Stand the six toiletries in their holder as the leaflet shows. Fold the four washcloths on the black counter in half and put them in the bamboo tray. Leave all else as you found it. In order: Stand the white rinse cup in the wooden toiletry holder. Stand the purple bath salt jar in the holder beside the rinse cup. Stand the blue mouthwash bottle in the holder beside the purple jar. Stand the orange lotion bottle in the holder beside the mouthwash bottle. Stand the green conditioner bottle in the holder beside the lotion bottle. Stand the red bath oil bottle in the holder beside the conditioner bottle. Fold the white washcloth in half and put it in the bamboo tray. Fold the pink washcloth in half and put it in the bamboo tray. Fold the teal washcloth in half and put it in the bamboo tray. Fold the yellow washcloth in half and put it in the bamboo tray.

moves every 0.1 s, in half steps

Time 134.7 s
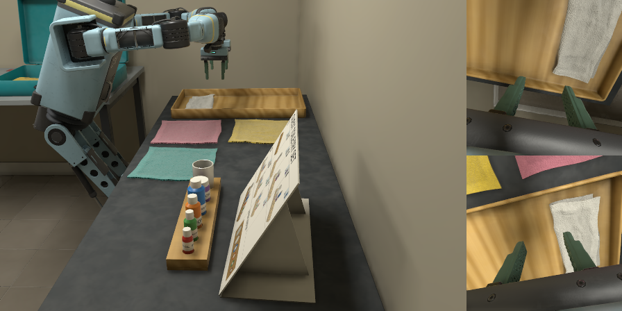C524 R475616723500600500400500504056e446558652 L478617772500600500400500505056e425566829

R502498501 L500498500499498498503
hold
hold
hold
hold
R497500489 L497500489
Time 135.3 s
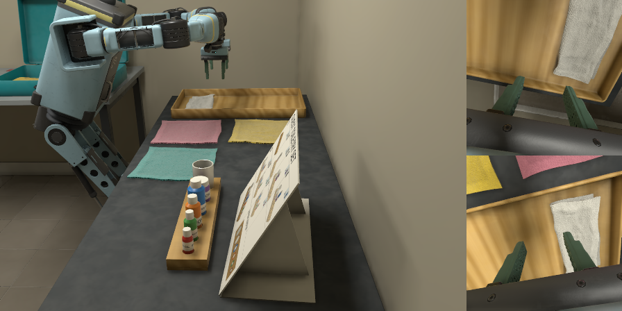C524 R475616723499600500400499504056e446558653 L478617772501600500400501504059e425566829

R493500473 L492500475499500502497
R487498451 L484500452
R481500433500500500497 L479500432
R478500421 L476498423
R479500419500498500500 L474498420500500500496
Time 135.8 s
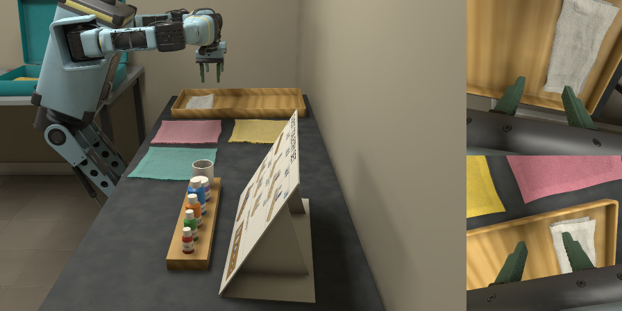C524 R471616707500600500400500504053e444558637 L473616756500600500400500504052e429567822

R479498419 L474498420e524494451
R477500419500498500497 L475498418500498500500
R477500419 L475498418
R477502419 L475500418499500502496
R477498419 L477498419
